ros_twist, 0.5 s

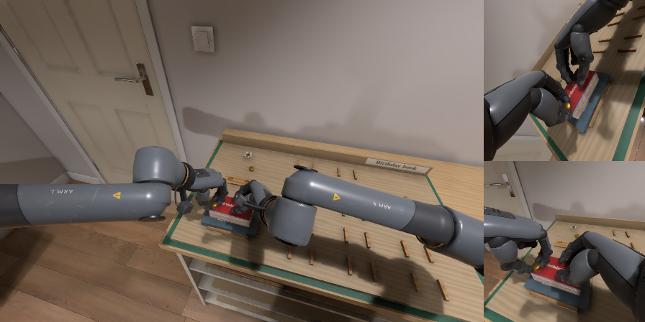R 456 25 93, 14 60 -79, 97 -23 0, 14, tips 17 32 124, 25 62 124, 6 62 124, -13 40 66. L 461 91 90, 0 0 -100, -70 71 0, 12, tips 17 -32 123, 25 -61 124, 6 -58 124, -14 -43 56. Base. Camera 132 2 558, 73 2 -68, 3 -100 0

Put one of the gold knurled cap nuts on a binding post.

right_twist: {linear: {x: 0.000, y: 0.000, z: 0.000}, angular: {x: 0.00, y: 0.00, z: 0.00}}
right_gripper: {position: 0.015}
right_thumb: {thumb_x: 0.000, thumb_y: 0.000, thumb_z: 0.000}
right_index: {index_x: 0.000, index_y: 0.000, index_z: 0.000}
right_middle: {middle_x: 0.000, middle_y: 0.000, middle_z: 0.000}
right_ring: {ring_x: 0.000, ring_y: 0.000, ring_z: 0.000}
left_twist: {linear: {x: 0.001, y: 0.000, z: 0.000}, angular: {x: 0.00, y: -0.01, z: -1.51}}
left_gripper: {position: 0.000}
left_thumb: {thumb_x: 0.000, thumb_y: 0.000, thumb_z: 0.000}
left_index: {index_x: 0.000, index_y: 0.000, index_z: 0.000}
left_middle: {middle_x: 0.000, middle_y: 0.000, middle_z: 0.000}
left_ring: {ring_x: 0.000, ring_y: 0.000, ring_z: 0.000}
cmd_vel: {linear: {x: 0.000, y: 0.000}, angular: {z: 0.000}}
